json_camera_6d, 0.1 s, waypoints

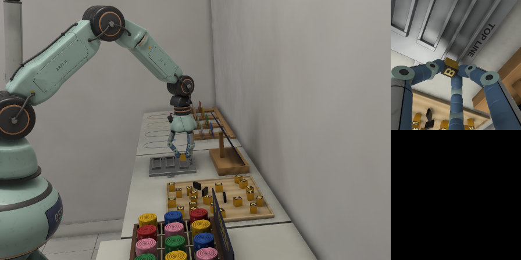R -35 86 1501, 7 96 26, 100 -8 5, 14, tips 0 -27 146, 7 6 147, -7 6 147. Base. Camera 1326, -6 -96 -25
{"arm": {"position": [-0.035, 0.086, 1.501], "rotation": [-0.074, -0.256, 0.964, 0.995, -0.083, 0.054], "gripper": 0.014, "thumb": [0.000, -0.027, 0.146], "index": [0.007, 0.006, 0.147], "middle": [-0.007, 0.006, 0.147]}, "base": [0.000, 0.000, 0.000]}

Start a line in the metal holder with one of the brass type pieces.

{"arm": {"position": [-0.033, 0.094, 1.503], "rotation": [-0.074, -0.257, 0.964, 0.995, -0.084, 0.054], "gripper": 0.000, "thumb": [0.000, -0.013, 0.140], "index": [0.004, -0.003, 0.144], "middle": [-0.003, -0.003, 0.144]}, "base": [0.000, 0.000, 0.000]}
